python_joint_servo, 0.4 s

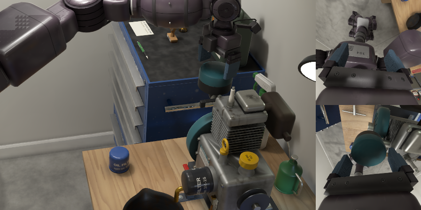R joints 102 30 107 59 78 95 137, 591 -635 1257, 0 0 -100, -43 -90 0, 94. L joints 123 37 -56 105 -49 101 -74, 312 -61 1451, 0 0 -100, 0 -100 0, 94. Torso joints 296. Camera -422 -995 1907, 71 37 -60, 50 -87 5
right.servo_j([1.787, 0.530, 1.861, 1.029, 1.354, 1.663, 2.386])
right.gripper.move(0.094)
left.servo_j([2.151, 0.639, -0.983, 1.835, -0.863, 1.771, -1.293])
left.gripper.move(0.094)
torso.move(0.296)

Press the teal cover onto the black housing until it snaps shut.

right.servo_j([1.869, 0.477, 1.804, 1.190, 1.303, 1.707, 2.283])
left.servo_j([2.151, 0.638, -0.984, 1.834, -0.864, 1.771, -1.293])
